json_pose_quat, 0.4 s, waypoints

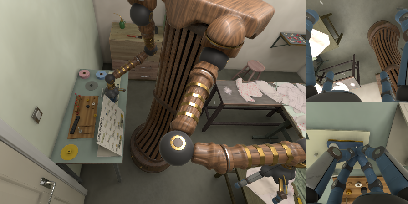R 240 -411 68, 1 0 -100, 100 8 1, 3, tips 0 -11 179, 12 0 180, 1 12 179, -13 1 179. L 219 691 601, 0 0 -100, 94 -34 0, 195, tips 0 110 179, 110 0 179, 0 -110 179, -110 0 179. Base. Camera 734 451 1339, -48 -38 -79, -71 70 10
{"right": {"position": [0.240, -0.411, 0.068], "rotation": [0.002, 0.678, 0.735, 0.002], "gripper": 0.003, "thumb": [0.000, -0.011, 0.179], "index": [0.012, 0.000, 0.180], "middle": [0.001, 0.012, 0.179], "ring": [-0.013, 0.001, 0.179]}, "left": {"position": [0.219, 0.691, 0.601], "rotation": [0.000, 0.819, 0.574, -0.001], "gripper": 0.195, "thumb": [0.000, 0.110, 0.179], "index": [0.110, 0.000, 0.179], "middle": [0.000, -0.110, 0.179], "ring": [-0.110, 0.000, 0.179]}, "base": [0.000, 0.000, 0.000]}

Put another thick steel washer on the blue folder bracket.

{"right": {"position": [0.240, -0.411, 0.066], "rotation": [0.001, 0.677, 0.736, 0.003], "gripper": 0.000, "thumb": [0.000, 0.000, 0.173], "index": [-0.004, 0.000, 0.170], "middle": [0.000, -0.004, 0.169], "ring": [0.003, 0.000, 0.170]}}
